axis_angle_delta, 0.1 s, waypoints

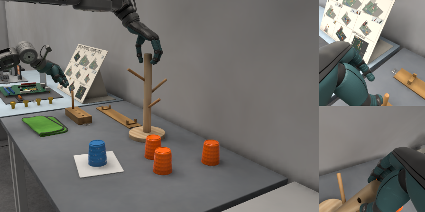R 658 -77 1096, 1 1 -100, 56 -83 0, 39, tips 15 20 125, 21 74 125, 4 74 126, -12 74 121. L 491 343 945, 49 -30 -82, -52 -86 1, 16, tips 15 -25 124, 15 -69 125, 7 -43 74, -10 -40 66. Base. Camera 7 -1094 1262, 55 79 -27, 82 -56 2

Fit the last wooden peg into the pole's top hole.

right position: 0.0 0.1 0.1; rotation: -0.22 -0.02 0.97 0.1; gripper: 3.9; thumb: 0.0 0.0 0.0; index: 0.0 0.0 0.0; middle: 0.0 0.0 0.0; ring: 0.0 0.0 0.0
left position: 0.1 0.0 0.0; rotation: 0.94 -0.25 -0.25 0.7; gripper: 1.7; index: 0.0 0.0 0.0; middle: 0.0 0.0 0.0; ring: 0.0 0.0 0.0
base: 0.0 0.0 0.0
